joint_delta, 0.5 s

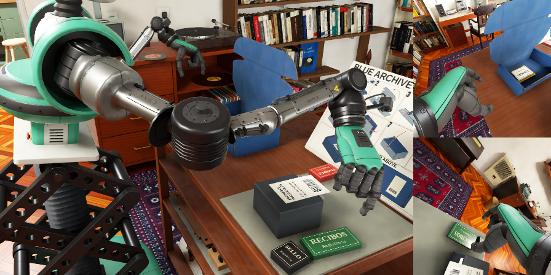R joints 71 64 -54 78 41 -115 94, 490 -552 863, -21 3 -98, -16 -99 1, 45, tips 15 5 125, 15 88 125, 6 44 75, -10 40 66, -22 39 59. L joints 26 28 16 114 60 -96 11, 501 273 891, -8 -46 -88, -99 15 1, 44, tips 15 -6 124, 15 -87 126, 6 -43 74, -10 -40 66, -21 -39 60. Torso joints 181. Base. Camera -4 -962 1298, 37 81 -46, 91 -42 -2

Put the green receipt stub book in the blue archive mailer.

R461470492457487554520501t500499500i500500500m500501500r500500500l500500500 L500500499500500500500499t499499500i500499500m500500500r500500499l500500500 B500500500
